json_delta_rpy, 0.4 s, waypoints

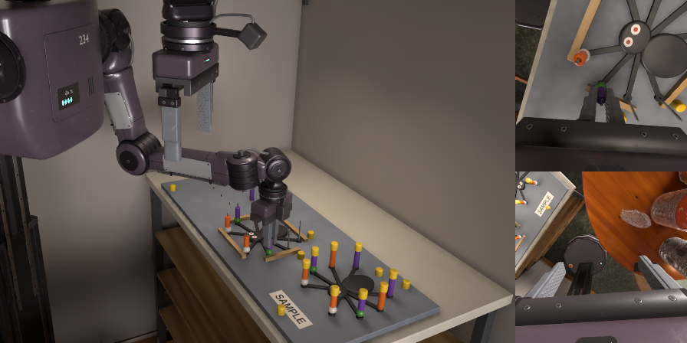R 454 -235 497, 0 0 -100, 0 -100 0, 110. L 485 235 62, 0 0 -100, 42 91 0, 12. Base. Camera 694 -865 745, -20 89 -40, 97 24 4

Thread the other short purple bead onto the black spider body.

{"right": {"position": {"x": 0.2, "y": 0.0, "z": 0.0}}, "left": {"position": {"x": -0.1, "y": 0.4, "z": 0.6}, "grip": 0.31}}
